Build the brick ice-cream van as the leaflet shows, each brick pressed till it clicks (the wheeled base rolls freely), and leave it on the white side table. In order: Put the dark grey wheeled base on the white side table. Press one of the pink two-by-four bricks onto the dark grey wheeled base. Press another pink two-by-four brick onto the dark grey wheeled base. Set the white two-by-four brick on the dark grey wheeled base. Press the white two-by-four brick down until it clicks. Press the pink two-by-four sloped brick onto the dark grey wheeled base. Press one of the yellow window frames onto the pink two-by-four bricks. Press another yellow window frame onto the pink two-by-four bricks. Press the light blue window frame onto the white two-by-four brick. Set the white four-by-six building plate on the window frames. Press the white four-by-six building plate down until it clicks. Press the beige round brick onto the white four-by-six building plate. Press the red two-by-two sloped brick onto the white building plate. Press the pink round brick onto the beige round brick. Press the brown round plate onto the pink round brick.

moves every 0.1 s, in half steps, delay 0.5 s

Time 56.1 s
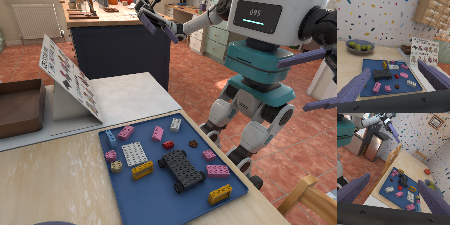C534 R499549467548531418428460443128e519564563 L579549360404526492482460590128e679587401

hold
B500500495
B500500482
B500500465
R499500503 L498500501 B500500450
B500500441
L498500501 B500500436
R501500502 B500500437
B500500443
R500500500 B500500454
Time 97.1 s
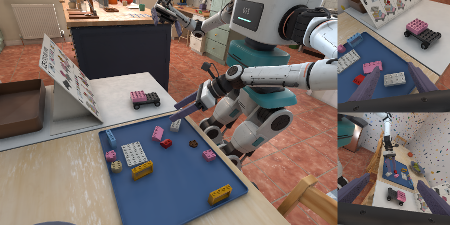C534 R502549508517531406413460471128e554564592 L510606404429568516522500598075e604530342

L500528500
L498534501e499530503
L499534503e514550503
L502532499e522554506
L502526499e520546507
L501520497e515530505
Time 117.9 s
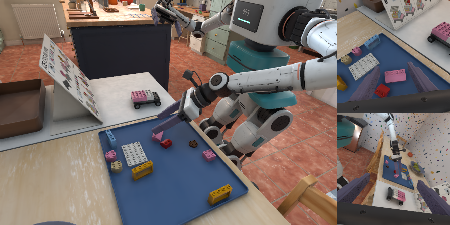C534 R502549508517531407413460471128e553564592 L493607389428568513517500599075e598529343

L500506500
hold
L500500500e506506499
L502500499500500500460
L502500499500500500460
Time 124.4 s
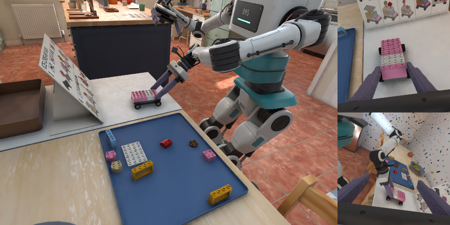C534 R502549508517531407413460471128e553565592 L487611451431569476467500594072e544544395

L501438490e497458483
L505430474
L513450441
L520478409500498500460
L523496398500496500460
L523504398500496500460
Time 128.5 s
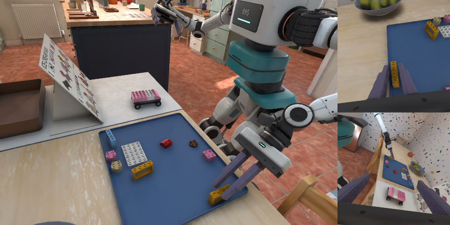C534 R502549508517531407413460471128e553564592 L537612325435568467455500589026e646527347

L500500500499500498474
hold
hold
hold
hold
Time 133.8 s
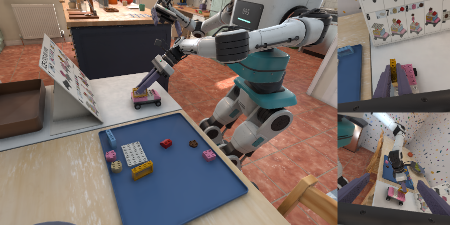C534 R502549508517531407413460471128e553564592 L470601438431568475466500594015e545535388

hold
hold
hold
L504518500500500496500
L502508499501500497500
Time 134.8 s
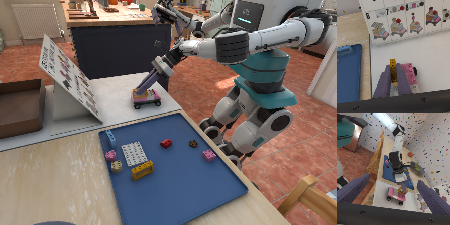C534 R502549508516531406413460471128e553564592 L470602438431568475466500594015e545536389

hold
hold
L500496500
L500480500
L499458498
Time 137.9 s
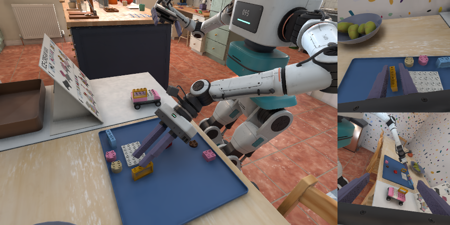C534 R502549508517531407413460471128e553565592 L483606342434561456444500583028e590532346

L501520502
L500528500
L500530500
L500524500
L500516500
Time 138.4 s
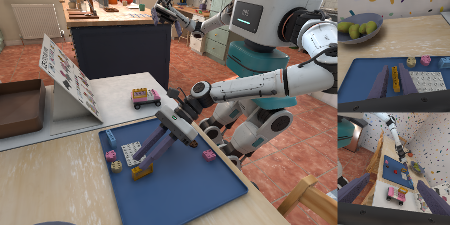C534 R502549508517531407413460471128e553565592 L483606342434560456444500583028e590532345

L500508500
L500504500
hold
L500502500499498498500
L500502500499498498473
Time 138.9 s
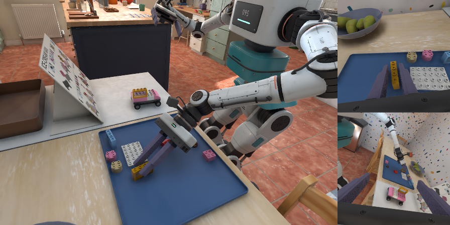C534 R502549508517531407413460471128e553565592 L483613342434560455444500583028e588536346

hold
hold
hold
hold
hold
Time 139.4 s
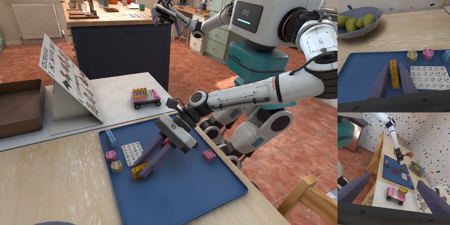C534 R502549508517531407413460471128e553565592 L483614342435561455443500582028e588536347

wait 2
L500480507500502500500e503488498
L499460517e501476497
L494452541500502500500
L489454567500504500500
L486458585500504500500
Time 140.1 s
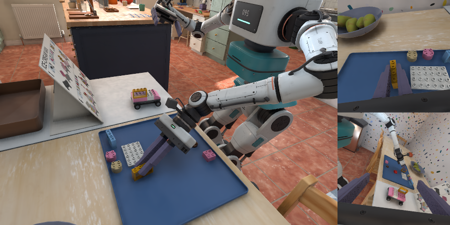C534 R502549508517531407413460471128e553565592 L483614342435561455443500582015e587536347

L483464596500506500500
L483474601500506500500e452492524
L483478601500506500500e447494529
L483478601500508500500e446500535
L483478601500508500500e447496536
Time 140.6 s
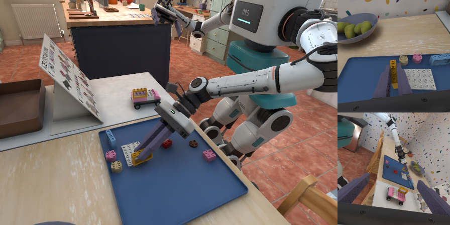C534 R502549508517531406413460471128e553565592 L482604351434561456445500584015e586532347

L483478601500508500500e446498542
L483478604500508500500e444496547
L484480603500508500500e446498551
L483480601501508502500e448500557
L483480601501508502500e450498560
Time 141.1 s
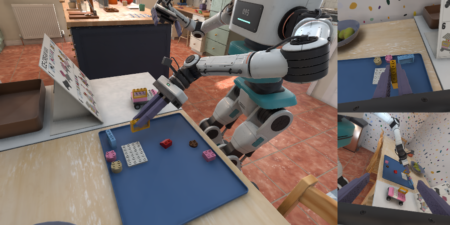C534 R502550508517531407413460471128e553565592 L477597379431561461451500587015e573531354

L484480603500508500500e452492564
L483480604500508500500
L483484604500506500500
L483498601500506500500
L486514597501508502500
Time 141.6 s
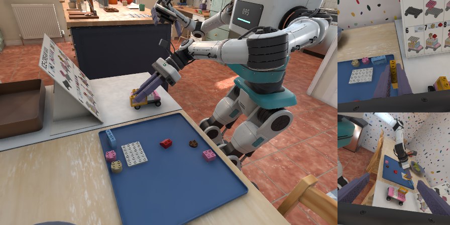C534 R502549508517531407413460471128e553564592 L473591404428560465457500590015e558530368

L489536579
L492554556500504500500
L495554531502504499500e496526528
L499542510503504501500e499514510
L500522500e502510499
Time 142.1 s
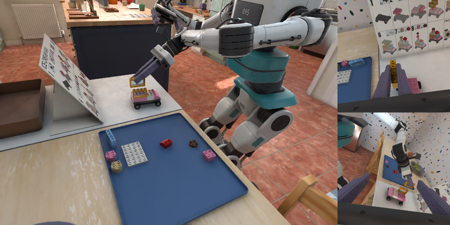C534 R502549508517531407413460471128e553564592 L467587436426560470463501593015e545530388

L500506500e500504500
L500500500
hold
L500500500499500498500
L500504500
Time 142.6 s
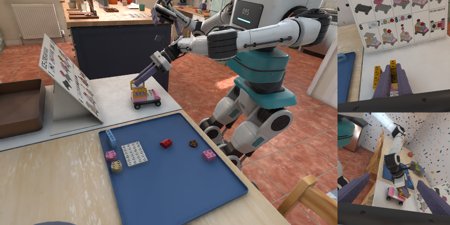C534 R502550508517531407413460471128e553564592 L465599449425560473466500594015e542537400

L500506500499500498500
L500508500
hold
L500502500
hold
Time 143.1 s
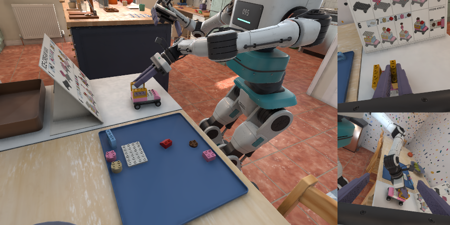C534 R502549508517531407413460471128e553565592 L465600449425561474467500594015e542538400

hold
L500500500498500501500
hold
L500504500
L500506500
L500510500
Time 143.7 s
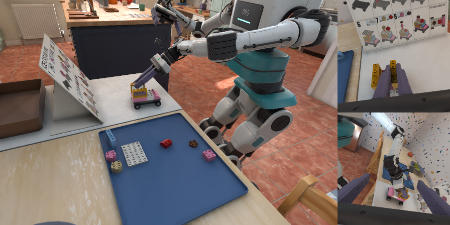C534 R502549508517531407413460471128e553565592 L465601449425561473467501594015e542538400

L502516499501500495500
L504526500
L504532500500500493500
L504530500500500493500
hold
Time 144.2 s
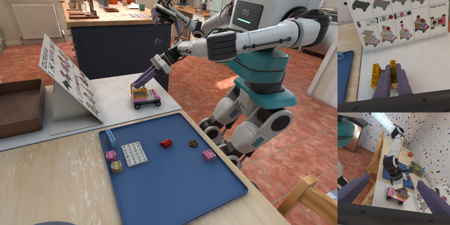C534 R502549508517531407413460471128e553565592 L465601449425560473467501594015e542539400

hold
L506530499
L504524500
L502514499500500496500
L500506500501500497500
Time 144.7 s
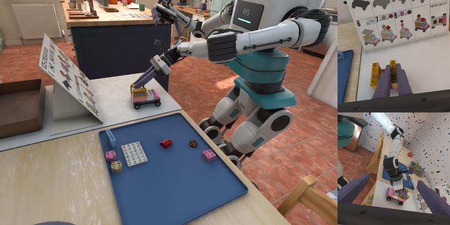C534 R502549508516531407413460471128e553565592 L465602449425561473466501594015e542540401

L500504500499500498500
L500502500500500500510
hold
hold
hold
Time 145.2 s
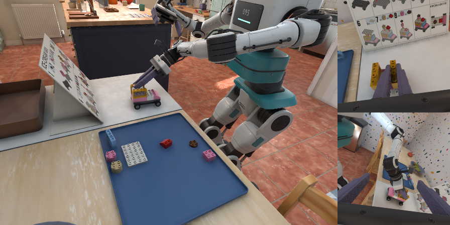C534 R502549508516531406413460471128e553565592 L465602449425561473466501594015e542540401

L498490501
L498470501
L500450496
L500434484
L493442460499496498500
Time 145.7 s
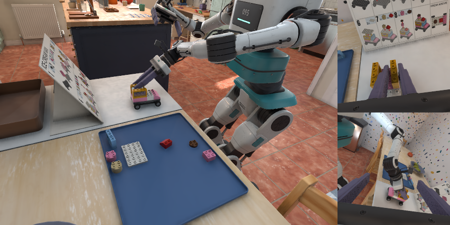C534 R502549508517531407413460471128e553565592 L465603449426561473466501594025e542540401

L486476427501494497500
L482506404502492499540e521492438
L482520396502492499540e523498442
L483524398502492499540e525504445
L484528400502490499540e528508449
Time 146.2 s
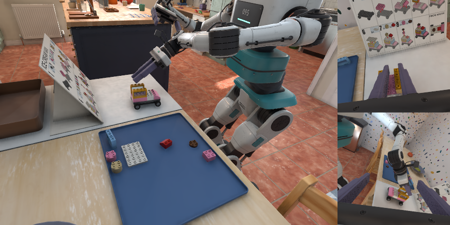C534 R502549508517531406413460471128e553565592 L464590447426561473466501594025e542534398

L484528400501490497540e525510457
L484528400499490498525e524508462
L484530400502490499500e525510464
L483528401502492499500e524508467
L484526403502492499500e520510474
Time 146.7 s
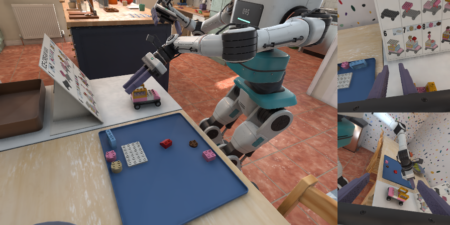C534 R502549508516531406413460471128e553564592 L460593420429563468459500591039e548532382

L485526409500492500500e516508481
L488522421500494500500
L491516442
L495510464500498500500
L498504485
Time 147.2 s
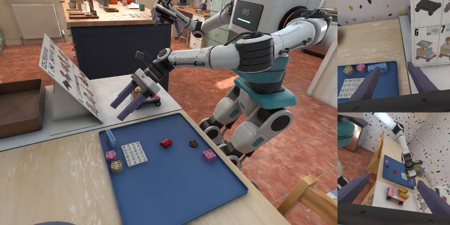C534 R502549508516531406413460471128e553564592 L456601392433564462451500587075e555534372

hold
hold
L498510501
L499522503
L501528502
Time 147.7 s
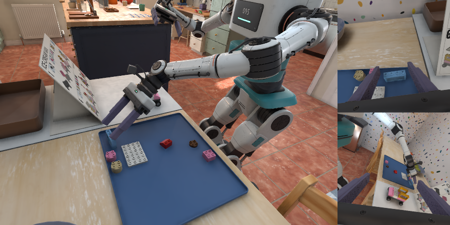C534 R502549508516531407413460471128e554564592 L453606375435564460447500585075e558536368

L500528500
L500524500
L500518500
L500508500
L500504500
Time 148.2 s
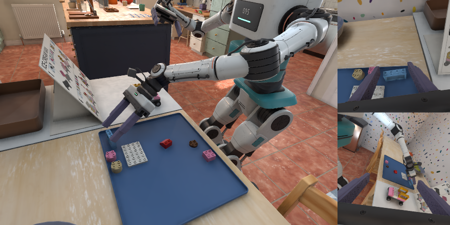C534 R502549508517531407413460471128e554564592 L453609375435564460447500585075e558538368

hold
hold
L500500500502500499460
L500500500502500499460
L500500500500500500460
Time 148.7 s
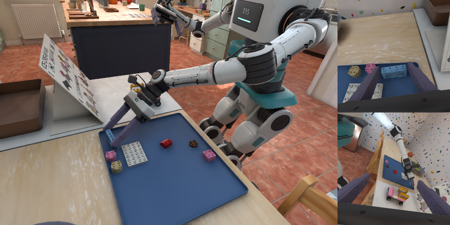C534 R502549508517531407413460471128e554564592 L453614375435564459447500585075e558541370

hold
L500500500500500500490
L500500500500500500490
L500500500500500500490
hold
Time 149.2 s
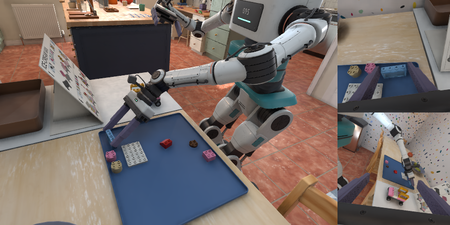C534 R502549508517531407413460471128e554564592 L453614375435565460447500585064e558541370

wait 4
L502480503500502500500
L503458510
L511444526500502500500
L520438549500504500500e499462491
L527442568499506498500
L532452581499506498500
L533462590500506500500
L534468592500506500500
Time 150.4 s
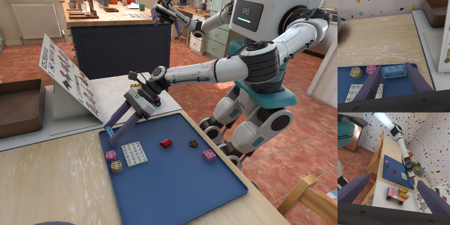C534 R502549508517531407413460471128e554564592 L453609376435565461448500585063e558539368

L535472593500506500500
L537474592500506500500e476486530
L537474592500508500500
L537474592499508498500
L536478595499508498500
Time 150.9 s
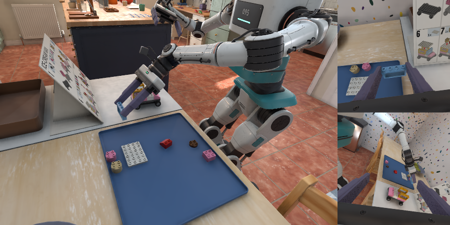C534 R502549508517531407413460471128e553565592 L461595396433565464453500588063e557532368

L536484595500508500500
L537500592500506500500e470502560
L534518589500506500500e473510560
L527542568500506500500e481524551
L517560544
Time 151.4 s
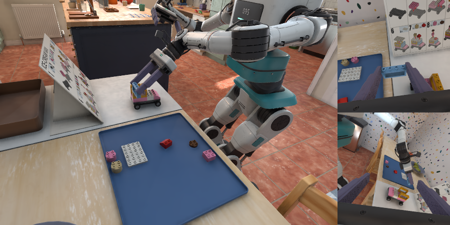C534 R502549508517531407413460471128e553564592 L471587422430564469459500591063e551529377

L509556523502504499500
L503542510
L501522502
hold
hold
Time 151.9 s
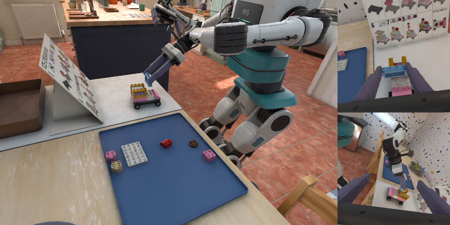C534 R502549508517531407413460471128e553564592 L480590446429564473465501594063e543531392

hold
L499504498
L501506497501500502500
L501506497
L500504500
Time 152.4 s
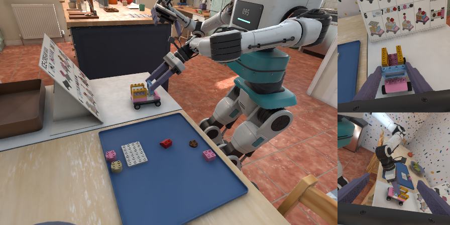C534 R502549508517531407413460471128e553564592 L481599449428565474466500594063e543537395

hold
hold
hold
L500502500
L500502500499500498500
L500504500
